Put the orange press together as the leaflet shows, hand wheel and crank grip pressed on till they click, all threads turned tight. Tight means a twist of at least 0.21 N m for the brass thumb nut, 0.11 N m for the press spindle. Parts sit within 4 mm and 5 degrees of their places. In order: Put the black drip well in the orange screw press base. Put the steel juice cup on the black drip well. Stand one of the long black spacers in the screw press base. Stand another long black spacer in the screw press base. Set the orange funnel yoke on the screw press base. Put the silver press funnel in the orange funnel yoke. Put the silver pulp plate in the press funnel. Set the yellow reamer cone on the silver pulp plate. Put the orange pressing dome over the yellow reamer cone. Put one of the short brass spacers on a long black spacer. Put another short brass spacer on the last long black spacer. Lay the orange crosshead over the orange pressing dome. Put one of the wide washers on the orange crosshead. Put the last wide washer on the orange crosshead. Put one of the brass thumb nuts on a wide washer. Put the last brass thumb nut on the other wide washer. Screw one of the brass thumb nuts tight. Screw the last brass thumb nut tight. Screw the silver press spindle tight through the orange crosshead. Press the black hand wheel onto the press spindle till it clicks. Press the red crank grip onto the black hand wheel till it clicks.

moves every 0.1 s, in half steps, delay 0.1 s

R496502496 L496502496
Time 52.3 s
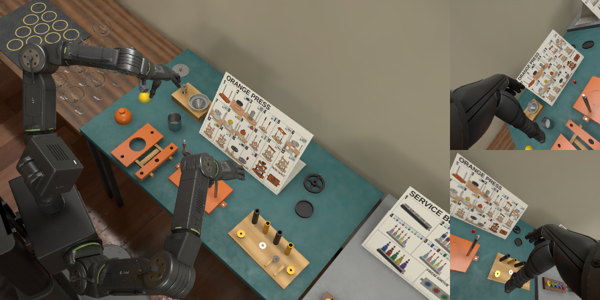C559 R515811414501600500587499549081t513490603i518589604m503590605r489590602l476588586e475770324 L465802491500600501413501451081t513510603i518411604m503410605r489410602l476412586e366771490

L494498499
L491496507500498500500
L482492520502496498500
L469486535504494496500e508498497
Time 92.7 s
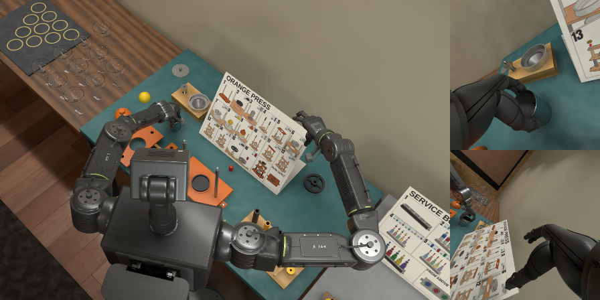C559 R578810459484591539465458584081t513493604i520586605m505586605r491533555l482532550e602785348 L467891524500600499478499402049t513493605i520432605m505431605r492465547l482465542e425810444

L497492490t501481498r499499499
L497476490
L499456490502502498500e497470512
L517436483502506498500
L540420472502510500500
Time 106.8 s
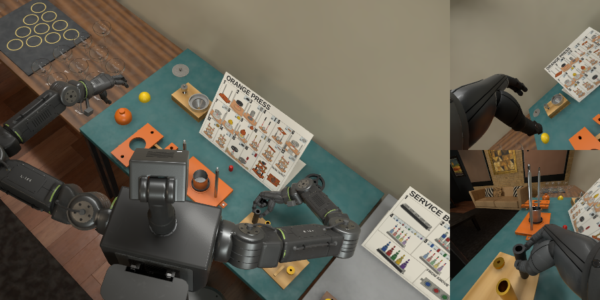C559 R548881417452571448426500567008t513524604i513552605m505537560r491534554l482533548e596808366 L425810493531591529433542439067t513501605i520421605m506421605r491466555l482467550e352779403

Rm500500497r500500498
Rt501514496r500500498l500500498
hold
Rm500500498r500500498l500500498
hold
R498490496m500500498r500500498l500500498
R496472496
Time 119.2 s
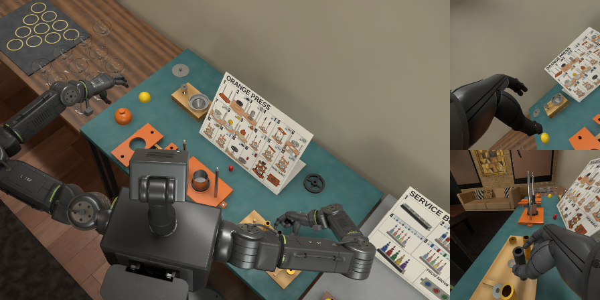C559 R568880398446570454435500576023t513514604i513564605m506536562r492534555l482533550e601798348 L425810493531591529433542439067t513501605i520421605m506421605r491466555l482467550e352779403

R494508497
hold
hold
hold
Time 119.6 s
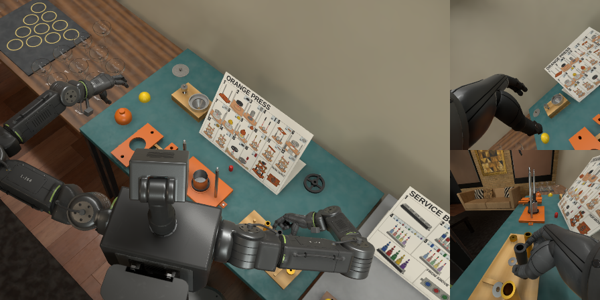C559 R567882397446570454435500576023t513514604i513564605m506536562r492534555l482533550e601799348 L425810493531591529433543439067t513501605i520421605m506421605r491466555l482467550e352780403

Rt500503500i500498500
Rt500505500i500496500
Ri500496500
Rt500504500i500496500
Rt500504500i500496500
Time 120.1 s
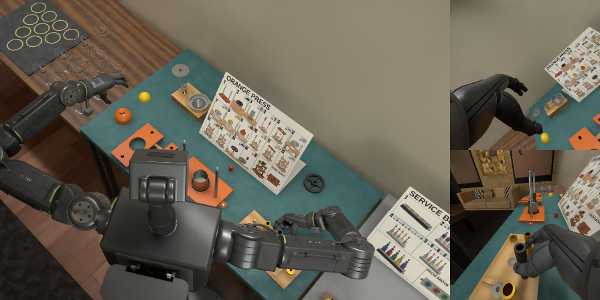C559 R567882397446570454435500576017t513519604i513560605m506536562r492534555l482533550e601800348 L425810493531591529433542439067t513501605i520421605m506421605r491466555l482467550e352779403

Ri500496500
Rt500504500i500496500
Rt500504500i500496500
Rt500504500i500496500
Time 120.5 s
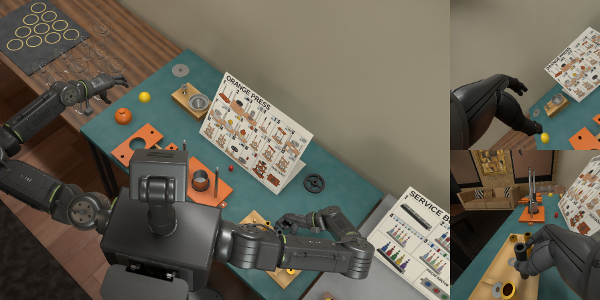C559 R567882397446570454435500576011t513522604i513556605m506536562r492534555l482533550e601799348 L425810493531591529433542439067t513501605i520421605m506421605r491466555l482467550e352779403

Rt500501500i500498500
Rt500506498i501493498m500500499r500500499l500500499
Rt501512496i502488496m500500497r500500497l500500498
Rt501514495i502486495
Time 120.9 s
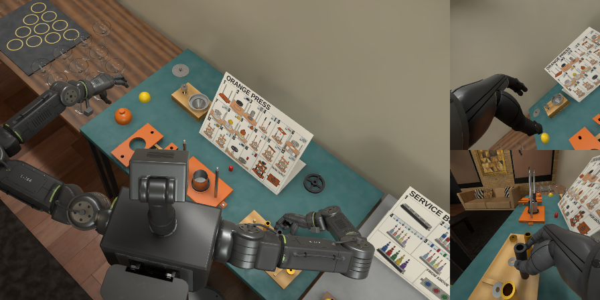C559 R567882397446570454435500576009t513524604i513554605m506536561r492534555l482533549e601799348 L425810493531591529433542439067t513501605i520421605m506421605r491466555l482467550e352779403

Rt501514496i502486496m500500497l501500498
Rm500500497r500500498l501501498
Rr500500498
Rt502513496i502486495m500500497r500500498l500500498
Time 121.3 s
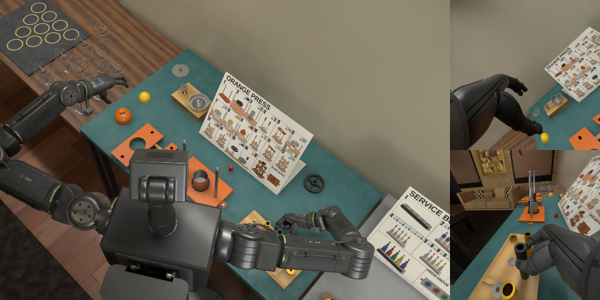C559 R567882397446570454435500576007t512525604i513553605m506537557r492534552l483534547e601799348 L425810493531591529433542439067t513501605i520421605m506421605r491466555l482467550e352779403

hold
Rm500500498r499500498l500500498
R498496498
R498480496t502514496m500501498r500501498l500501498
R496460496
R489436493
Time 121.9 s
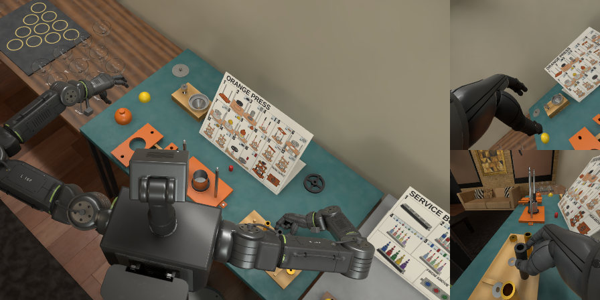C559 R567881397446570454435500576008t512525604i513553605m506537554r492534549l482534544e601799348 L425810493531591529433542439067t513501605i520421605m506421605r491466555l482467550e352780403

R477418488
R458402480500502500500r499501499l500501499
R437392473
R424384478
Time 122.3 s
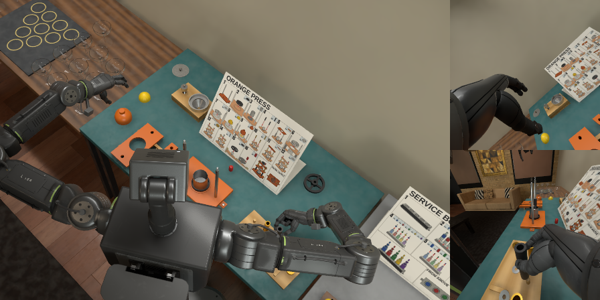C559 R565871396446571454436500576008t512525604i513553605m506538553r492535548l482535543e601793342 L425810493531591529433542439067t513501605i520421605m506421605r491466555l482467550e352780403

R417382491500500502500
R415382517
R419386541
R421392563
